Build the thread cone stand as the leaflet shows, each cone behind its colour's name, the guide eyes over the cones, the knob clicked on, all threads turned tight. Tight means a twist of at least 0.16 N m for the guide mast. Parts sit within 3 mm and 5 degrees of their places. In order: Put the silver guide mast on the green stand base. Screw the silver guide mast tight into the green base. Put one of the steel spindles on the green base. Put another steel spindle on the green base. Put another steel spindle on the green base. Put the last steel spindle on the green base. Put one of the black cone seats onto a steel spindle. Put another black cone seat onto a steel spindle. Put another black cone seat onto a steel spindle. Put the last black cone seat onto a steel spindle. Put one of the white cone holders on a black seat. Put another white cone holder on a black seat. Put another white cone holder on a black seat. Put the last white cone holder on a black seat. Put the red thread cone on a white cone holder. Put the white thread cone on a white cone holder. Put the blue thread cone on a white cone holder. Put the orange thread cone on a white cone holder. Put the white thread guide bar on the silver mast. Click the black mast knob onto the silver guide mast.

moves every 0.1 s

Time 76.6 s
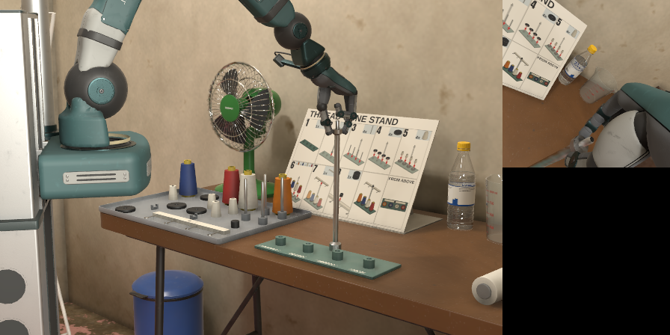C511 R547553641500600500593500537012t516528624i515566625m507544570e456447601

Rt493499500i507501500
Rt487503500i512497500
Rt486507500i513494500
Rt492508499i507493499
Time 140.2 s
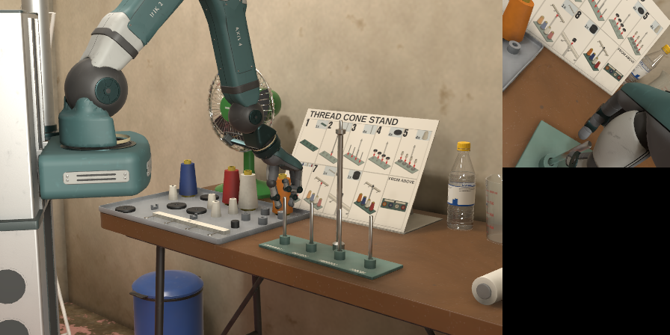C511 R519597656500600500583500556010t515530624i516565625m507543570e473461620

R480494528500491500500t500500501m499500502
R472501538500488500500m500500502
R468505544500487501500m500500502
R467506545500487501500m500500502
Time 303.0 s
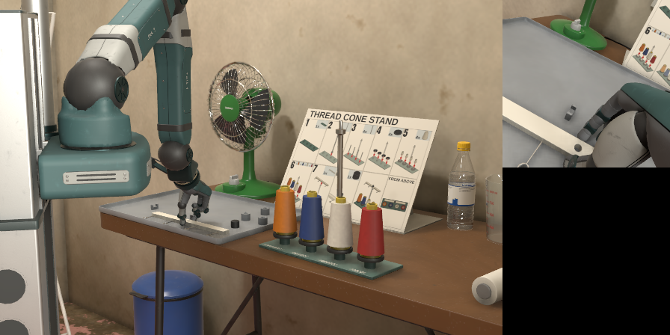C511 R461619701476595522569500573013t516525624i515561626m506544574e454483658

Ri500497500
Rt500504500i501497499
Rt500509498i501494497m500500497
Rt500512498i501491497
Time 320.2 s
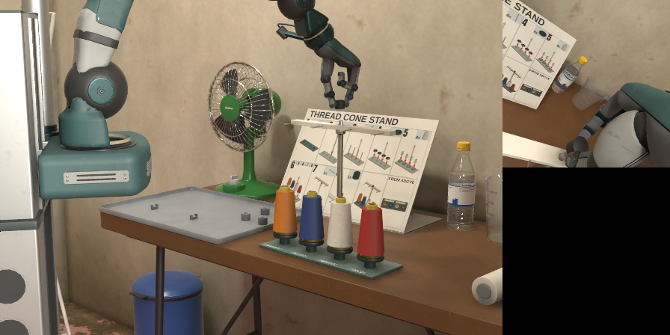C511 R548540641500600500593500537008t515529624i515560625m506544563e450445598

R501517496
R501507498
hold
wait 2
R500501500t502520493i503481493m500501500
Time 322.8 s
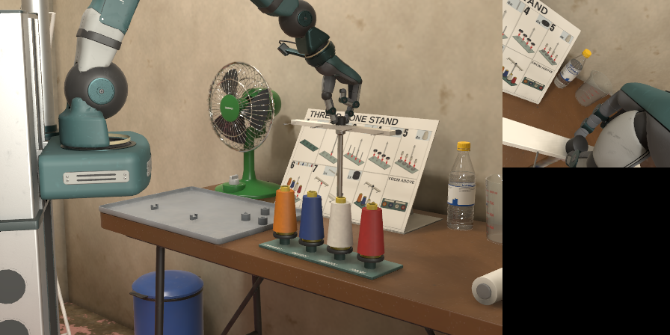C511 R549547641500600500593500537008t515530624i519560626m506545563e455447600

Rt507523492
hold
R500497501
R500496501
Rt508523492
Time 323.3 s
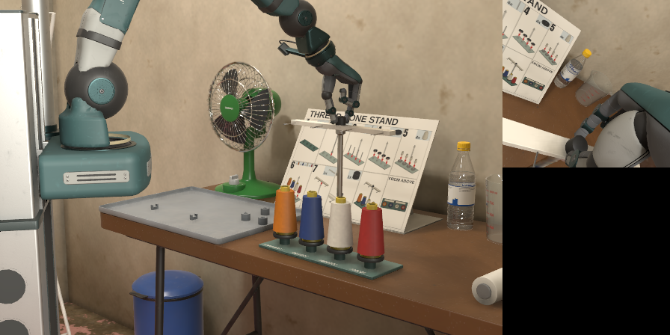C511 R549547641500600500593500537008t516530624i519560626m506545563e455447600

hold
hold
R499500500500500500500
hold
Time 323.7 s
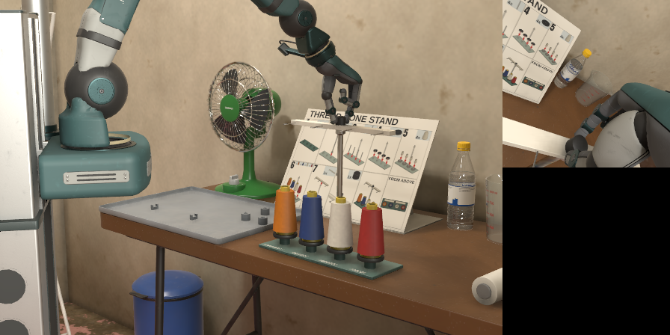C511 R549547641500600500593500537008t517530624i519560626m506545563e455447600

hold
hold
R500500500
hold
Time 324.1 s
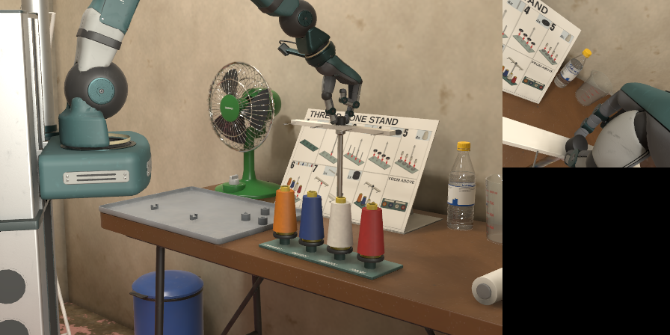C511 R549547641500600500593500537008t517530624i519560626m506545563e455447600

hold
hold
Rt505517495i499483493
Rt501505499i499495499
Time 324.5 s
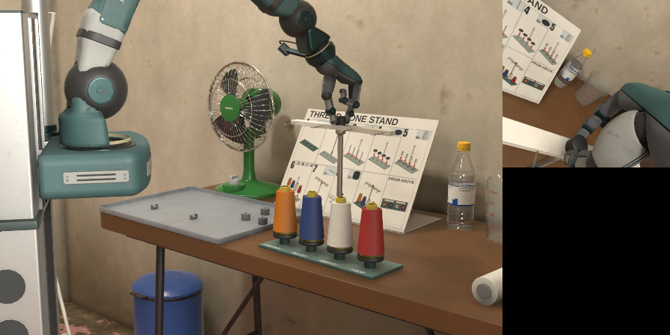C511 R549547641500600500593500537008t518530624i518560626m506545563e455447600

Rt500499500i501501500
Rt500497500i502503500
Rt500495500i501506500m500500501
Rt499492500i499509500m500499505
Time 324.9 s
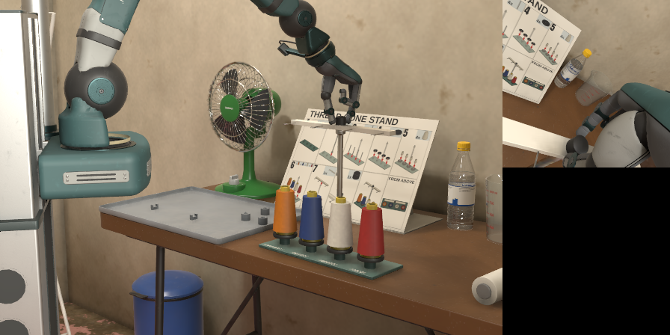C511 R549547641500600500593500537015t517525624i519565626m506545564e455447600

Rt499496500i498507500m500500506
Rt499499500i497503499m500500506
R499497499t499501500m500500506
R495487495500501500500m500499505
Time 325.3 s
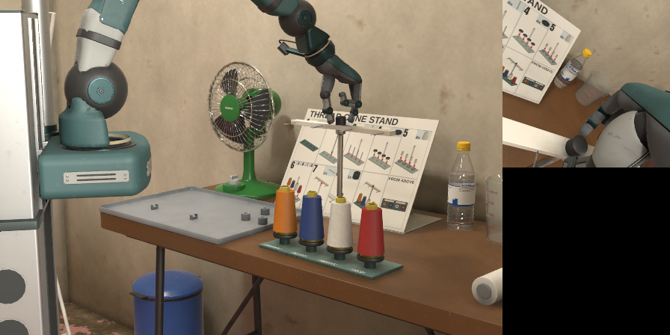C511 R549547641500600500593500537020t516523624i516570625m506544571e454446600

R489478487500502500500i499500500
R480476475500504500500
R473479466500505500500
R470481462500507500500
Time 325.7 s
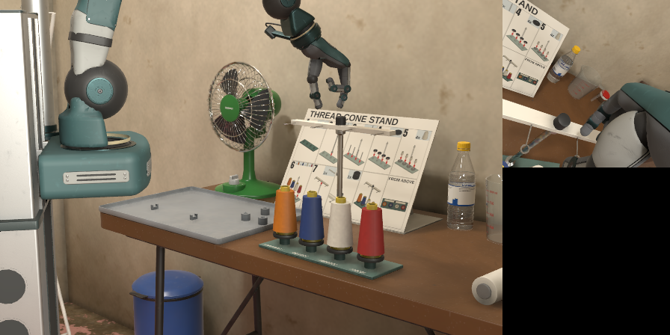C511 R540537630500600500595500531019t515523624i515571625m506543574e442443594

R470481460500507500500
R470481460500508500500
R472485462499508501500
R480496471499506501500
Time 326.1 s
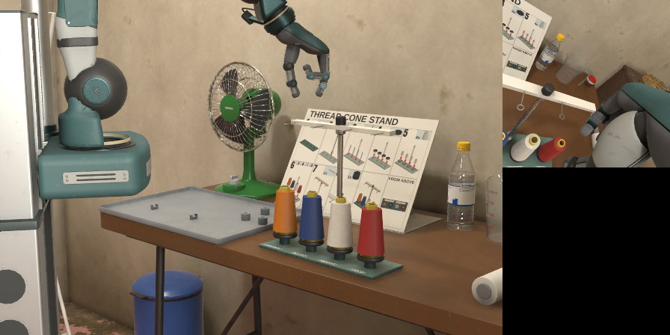C511 R529531616501600501598499521019t515523624i515571625m506543574e423442588

R489506482
R496507491
hold
R500500498500501500500
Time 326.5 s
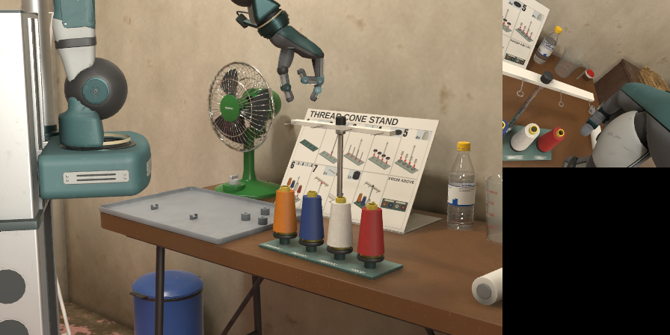C511 R526532612500600500598500519019t515523624i515571625m506543574e419443588

hold
hold
hold
hold
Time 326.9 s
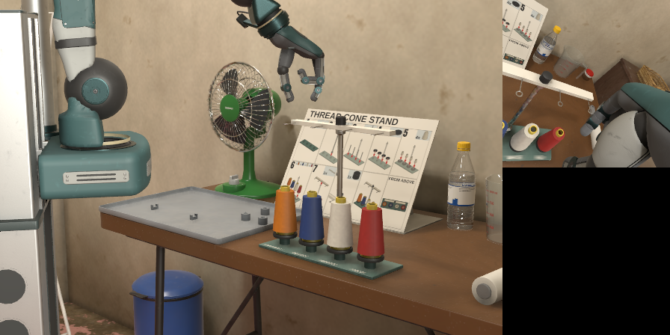C511 R526532612500600500598500518019t515523624i515571625m506543574e419443588

hold
hold
hold
hold
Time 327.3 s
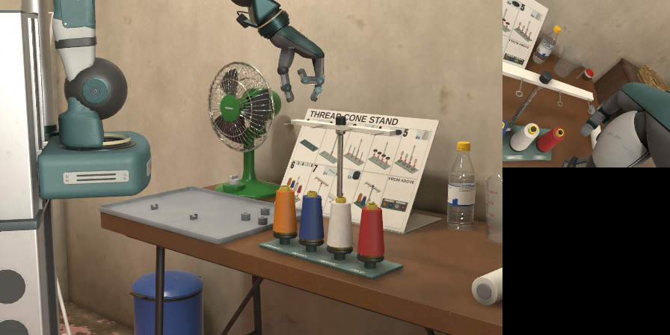C511 R526532612500600500598500518019t515523624i515571625m506543574e419443588

done
